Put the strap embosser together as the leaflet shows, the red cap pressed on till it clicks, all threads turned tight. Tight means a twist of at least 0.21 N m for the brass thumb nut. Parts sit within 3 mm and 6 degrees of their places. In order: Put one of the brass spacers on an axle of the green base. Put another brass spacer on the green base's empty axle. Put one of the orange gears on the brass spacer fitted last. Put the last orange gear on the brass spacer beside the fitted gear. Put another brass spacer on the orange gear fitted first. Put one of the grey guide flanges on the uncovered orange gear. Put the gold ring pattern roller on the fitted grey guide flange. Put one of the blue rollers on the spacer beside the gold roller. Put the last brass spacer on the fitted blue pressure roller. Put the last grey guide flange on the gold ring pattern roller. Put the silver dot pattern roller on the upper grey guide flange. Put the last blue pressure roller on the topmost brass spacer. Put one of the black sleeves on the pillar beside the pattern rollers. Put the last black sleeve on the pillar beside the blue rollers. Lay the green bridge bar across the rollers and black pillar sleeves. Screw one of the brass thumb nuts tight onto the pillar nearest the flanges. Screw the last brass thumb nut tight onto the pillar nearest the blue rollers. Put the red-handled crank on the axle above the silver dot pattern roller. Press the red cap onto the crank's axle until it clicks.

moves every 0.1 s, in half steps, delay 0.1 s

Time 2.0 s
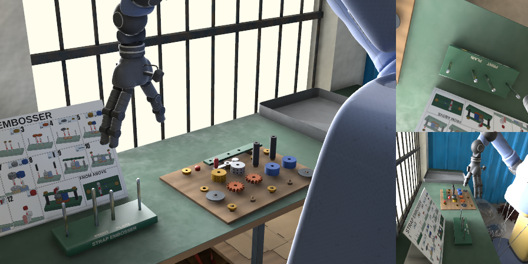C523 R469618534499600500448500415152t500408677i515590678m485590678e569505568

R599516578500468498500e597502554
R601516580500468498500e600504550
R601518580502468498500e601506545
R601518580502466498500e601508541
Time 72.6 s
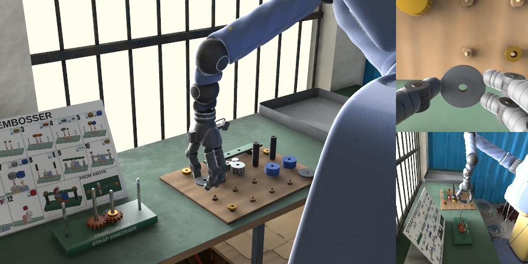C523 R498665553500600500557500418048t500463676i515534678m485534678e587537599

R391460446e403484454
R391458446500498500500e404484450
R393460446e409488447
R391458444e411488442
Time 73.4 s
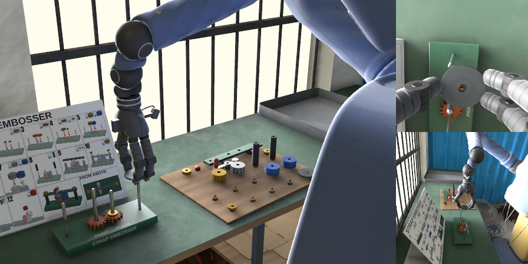C523 R451648531501600500558499418048t500463676i515534678m485534678e547530573

R397472447
R408490451
R440514468
R473532484
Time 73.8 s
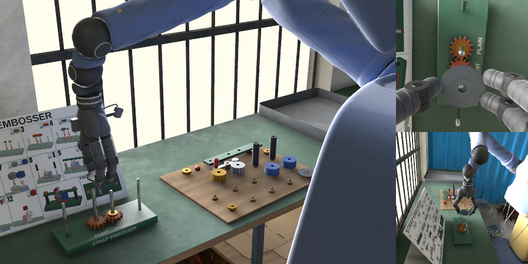C523 R433646522501600500558499418048t500463676i515534678m485534678e532532559

R495526497
hold
hold
hold
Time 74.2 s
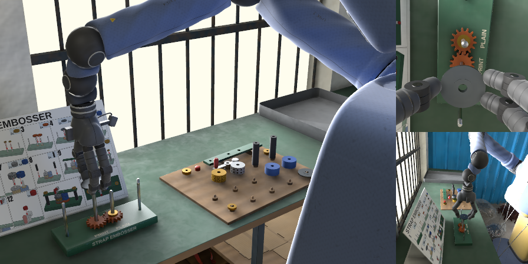C523 R432650521500600500558500418048t500463676i515534678m485534678e531534560

R500498498
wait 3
R502498498
hold
hold
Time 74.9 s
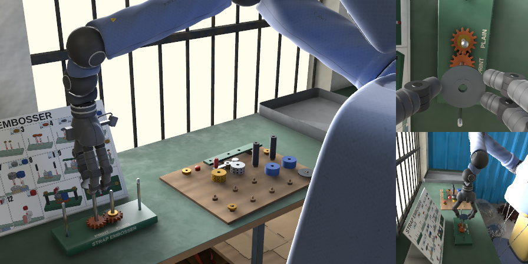C523 R432650521500600500558500418048t500463676i515534678m485534678e531535560

R502510498
R502524498
R502532498e490518504
R502536498
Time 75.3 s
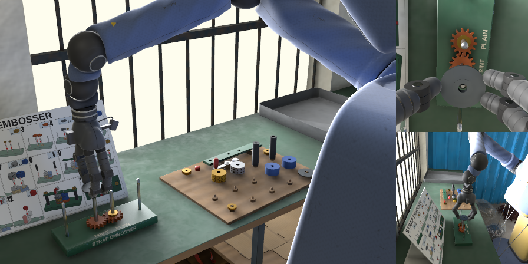C523 R432655522500600500558500418048t500464676i515534678m485534678e530537561

R501554496
R499570496
R500576498
R500568498
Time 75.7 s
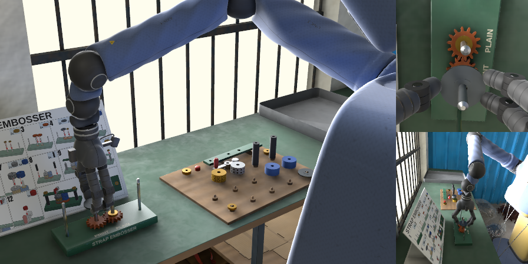C523 R432668522501600500558500418048t500464676i515534678m485534678e527545562

R501550496
R501530496e492518499
R504514497e496508499
R502502498
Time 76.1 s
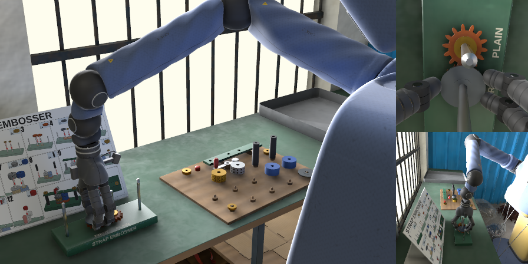C523 R432676521500600500558500418048t500463676i515534678m485534678e525550563

hold
hold
Rt500504499i500496499m500496499
R500496498500498500500t500501500i500499500m500499500
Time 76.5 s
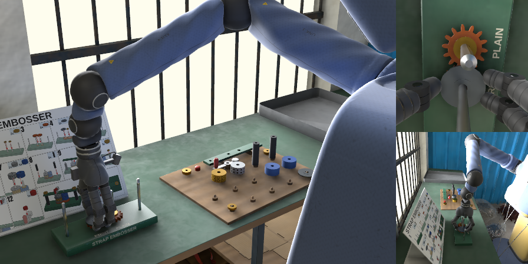C523 R432676521500600500558500418048t500463676i515534678m485534678e525550563

R500480498t500499500i500501500m500501500
R502456498t500498500i500502500m500502500
R502422498t500497500i500504500m500504500
R504400499t500496500i500505500m500505500
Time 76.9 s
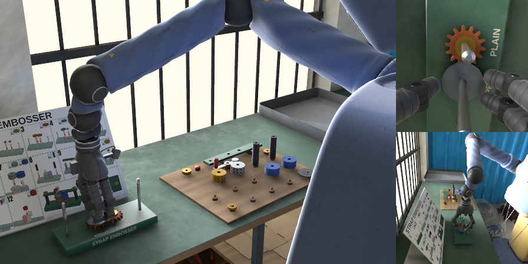C523 R432665521500600500559500419054t500461676i515537678m485537678e527545563

R514396510
R533412525500502500500e545446512
R564458550e562466542
R589500570m500501500
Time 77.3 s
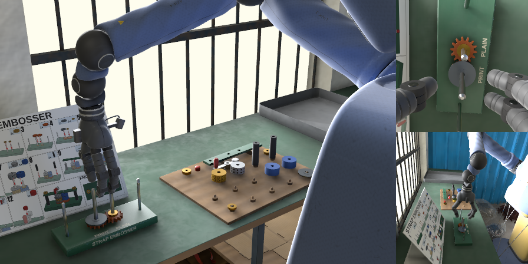C523 R442652529499600500558501418059t500459676i515540678m485540678e538533566

R601522580
R604524581
R601522578e587506568
R601522576e590504561
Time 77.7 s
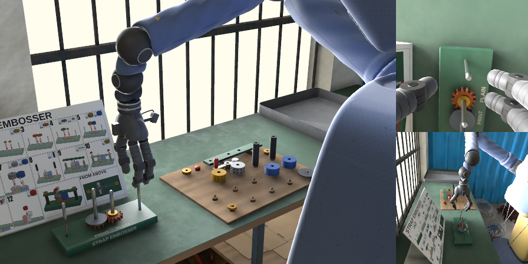C523 R464657547499600500558500418059t500458676i515540678m485540678e557534583

R600522574e591508557
R601522576e595514556
R601522578e596516552
R601522578e598518548
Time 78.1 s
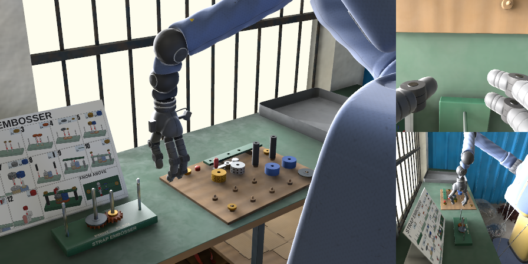C523 R485662564499600500558500419059t500458676i515540678m485540678e579536596

R601522576e601516543
R601522576502502498500e600516537
R596522573e597518532
R589520570e594520528
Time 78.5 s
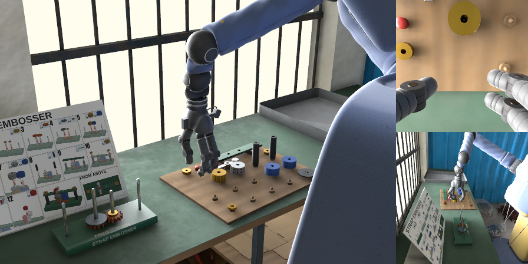C523 R506667580500600500557500418059t500458676i515540678m485540678e601539604

R570514555e574516519
R547508534e551512513
R523504514e521508506
R507498503e507504503
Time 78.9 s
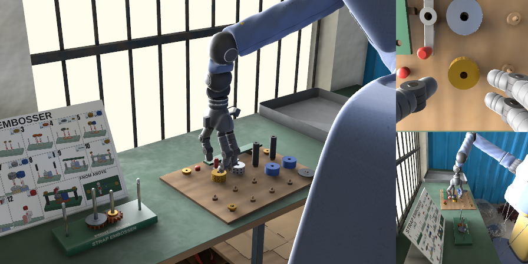C523 R515670587500600500557500418059t500458676i515540678m485540678e613541607

Re498502500
R500496498500500500500
R499502496t500503500i500497500m500497500
R499522496i500498500
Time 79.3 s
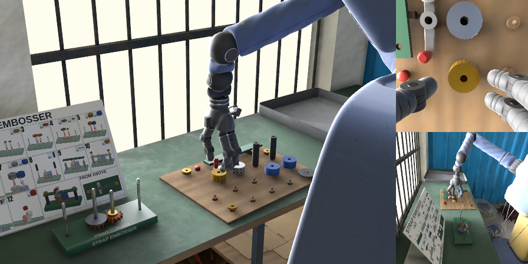C523 R515670587500600500557500418058t500459676i515540678m485540678e613541607

R501542496i500497500
R501546496t500503500i500498500m500498500
R501538496t500501500i500499500m500499500
R499518496
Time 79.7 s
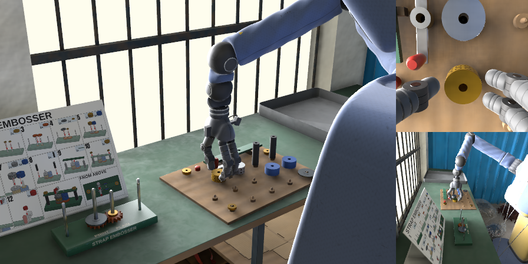C523 R515679587500600500557500418052t500462677i515537678m485537678e611547609

hold
R499496496
hold
R500498498
hold
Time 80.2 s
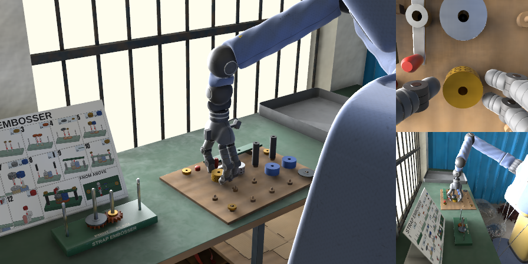C523 R515680587500600500557500418052t500462677i515537678m485537678e611548609

Rt500505500i500495500m500495500
hold
Rt500505500i500495500m500495500
Rt500505500i500495500m500495500
Rt500505500i500495500m500495500
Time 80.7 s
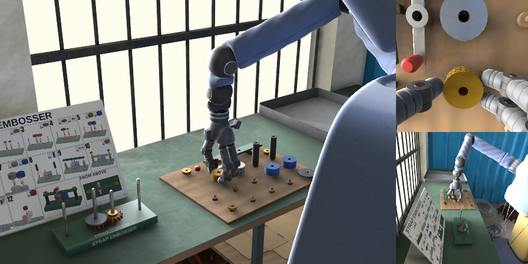C523 R515680587500600500557500418043t500467677i515532678m485532678e611548609

Rt500499500i500495500m500495500
Rt500502499i500498499m500499499
Rt500507498i500496499m500496499
Rt500513497i500493498m500493498
Rt500513497i500491498m500492498
R499490496m500491498e500494498
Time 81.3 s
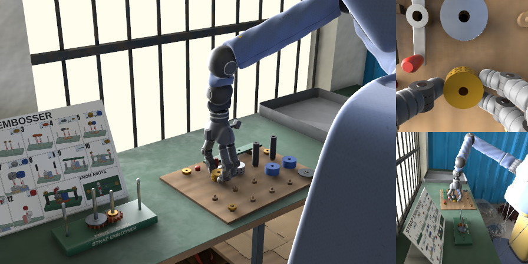C523 R515680587500600500557500418037t500470676i515530678m485529678e611548609

R499478496t500512497i500490498e503486495
R497460496
R495442493i500490497
R478422481
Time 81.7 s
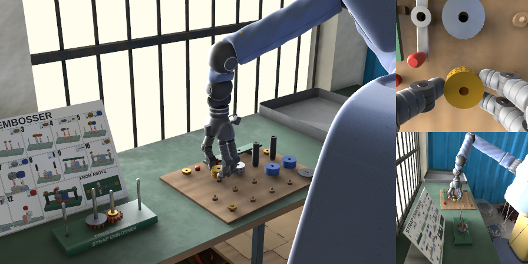C523 R514673586500600500557500418037t500470677i515530678m485529678e612543607

R453414462e467454475
R427426444e434456469
R410448428e409472469
R403466422e399484469
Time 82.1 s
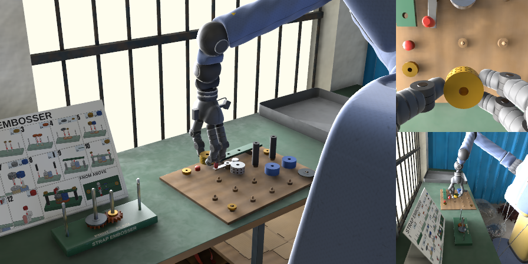C523 R498658574500600500557500418037t500470677i515529678m485529678e599534601

R403474422e399490467
R403474422e400492463
R403474420e401494458
R401474420e400496452
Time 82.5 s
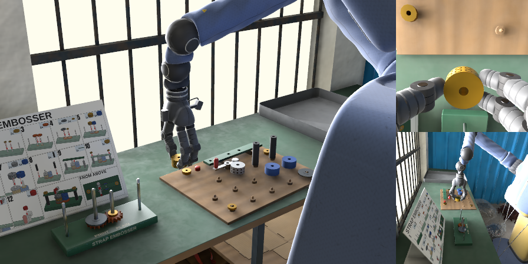C523 R477653557500600500557500418037t500470677i515529678m485529678e577531592

R401474420e402496448
R401474420e405498445
R403474422e406498441
R403474422500498502500e410500437
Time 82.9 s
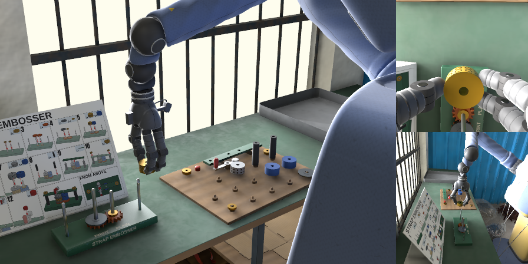C523 R456649541501600500557500418037t500470677i515529678m485529678e556530580

R403472422e411502432
R403474422e412506428
R408476425e420504427
R427488440e434508438
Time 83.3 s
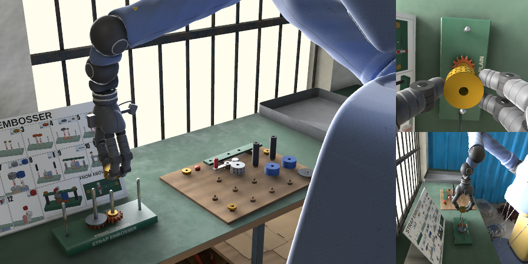C523 R439645527501600500558500418037t500470677i515529678m485529678e538530564

R454506459
R478514481
R495508495
hold
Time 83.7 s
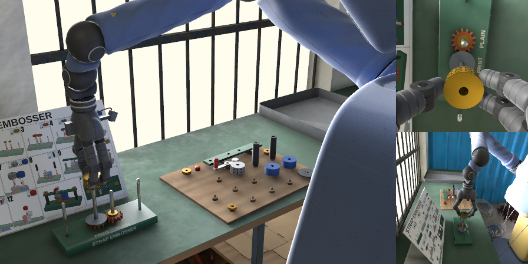C523 R432647522500600500558500418037t500470677i515529678m485529678e532532559

hold
hold
R499498496
hold
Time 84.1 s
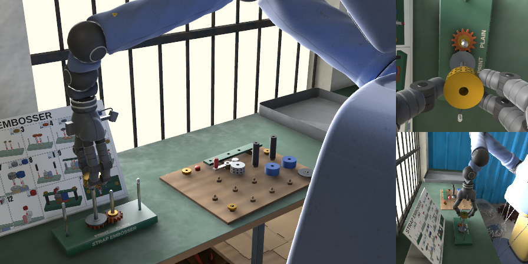C523 R432647522500600500558500419037t500470677i515529678m485529678e532532559

hold
hold
R501510496
R501524496
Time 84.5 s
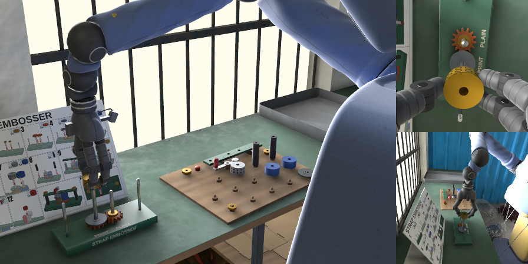C523 R432648521500600500558500418037t500470677i515529678m485529678e532532559

R500530498
R500530498
R501546496
R501564496
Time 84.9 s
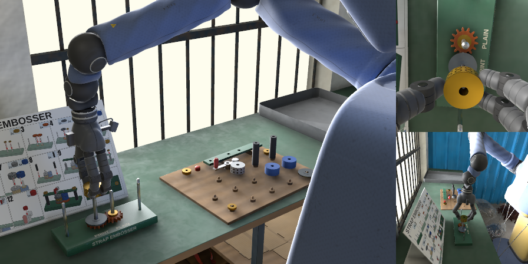C523 R432658521500600500558500418037t500469677i515529678m485529678e530538561

R502572498e481546509
R502566498e483540505
R501548496
R501528496
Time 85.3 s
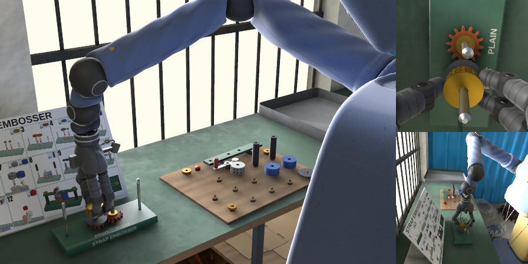C523 R432671521500600500558500418037t500469677i515529678m485529678e526546562

R501510496
hold
hold
hold
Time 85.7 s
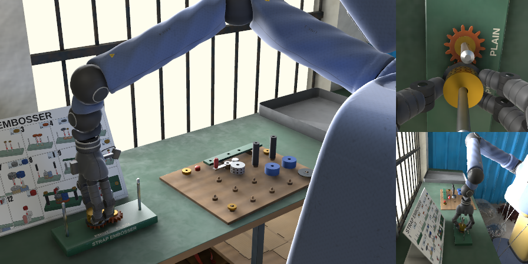C523 R432672521500600500558500418037t500469677i515529678m485529678e526547563

R500498498t500506498i500496499m500496499
R500496498t500501500i500500501m500500501
R500480498t500498500i500501500m500501500
R500458498t500497500i500502500m500503500
R502422498t500496499i500503499m500504499
R506400499t500494500i500506500m500507500
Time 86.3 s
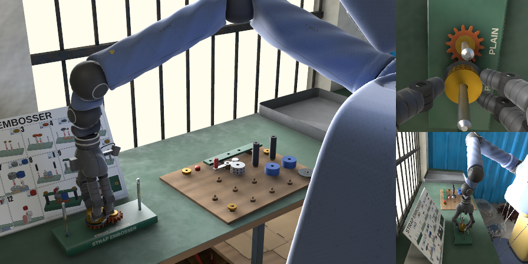C523 R432664521500600500558500419043t500466677i515532678m485532678e528542562

R529408515500504500500i500506500e540446509
R559438534500508498500t500497500e559458534
R588470552500510498500e575478560
R606496563500512498500e586494576
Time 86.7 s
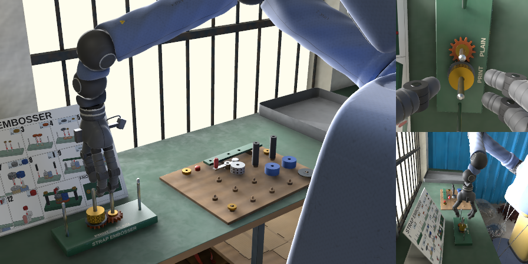C523 R440650526499600500555500416053t500461677i515537678m485537678e541532569

R613508566500514498500e593502581
R613510566500514498500e599504576
R615510563500514498500e602506572
R613508564500512498500e603508565
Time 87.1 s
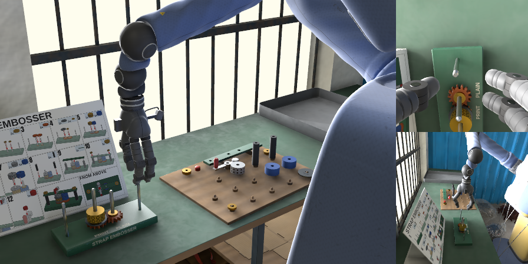C523 R464652540499600500547500412053t500461677i515537678m485537678e562532585

R615508563500512498500e606508561
R613510564500514498500e609510554
R613508564500514498500e610512548
R611508564502514498500e613514543
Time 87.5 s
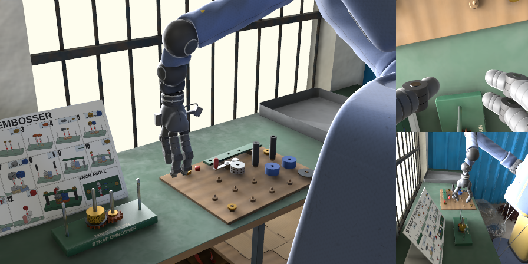C523 R491655556499600500537500407053t500461677i515537678m485537678e587534597

R613508564502514498500e616516539
R613508564500512498500e620518534
R613506564500512498500e623520529
R613508564500514498500e624522523
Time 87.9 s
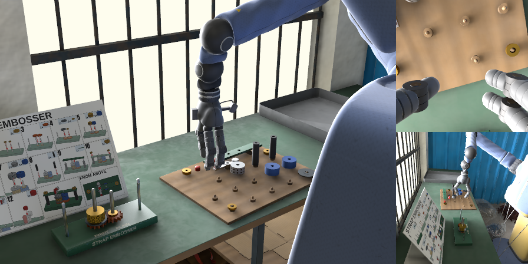C523 R512656569499600500529500404053t500461677i515537678m485537678e613537605

R613508564502514498500e625526517
R611508564502514498500e626528511
R611508564502514498500e627532504
R610508562500512498500e626534498
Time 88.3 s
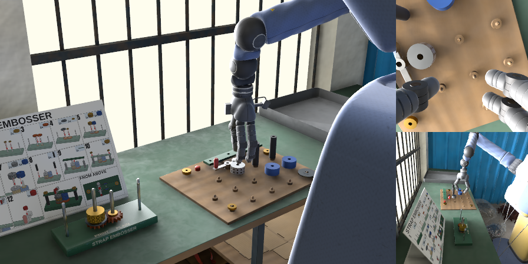C523 R539659585499600500517500402053t500461677i515537678m485537678e641542607

R603518557500512498500e615542498
R590532551502510498500e593544498
R556542533502506498500e553538501
R524542512502504498500
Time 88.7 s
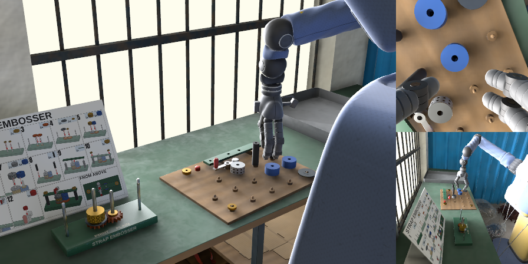C523 R558666596499600499511499401054t500461677i515537678m485537678e661551606

R504528501
hold
hold
hold
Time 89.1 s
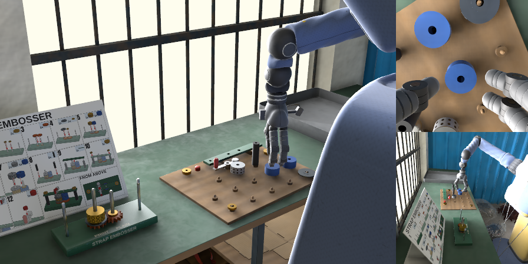C523 R559670596500600500510500400054t500461677i515537678m485537678e661552607

hold
hold
R498494498
R498494498
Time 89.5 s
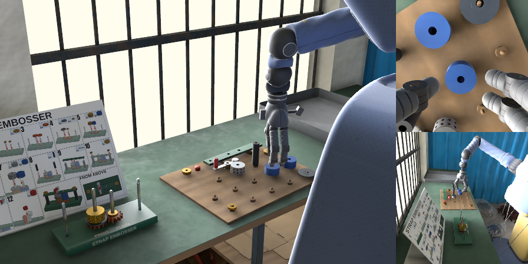C523 R559669596500600500510500400054t500461677i515537678m485537678e661552607

hold
hold
R498522500
R498544502
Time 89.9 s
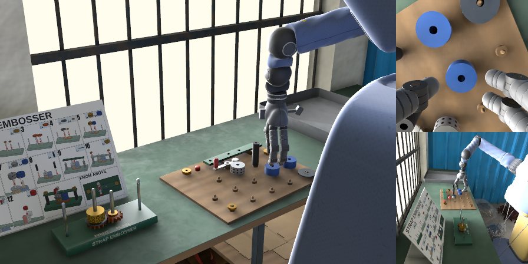C523 R558671596500600500510500400054t500461677i515537678m485537678e660553607

R498550500
R500536498
R501518496e503512504
Re504502499
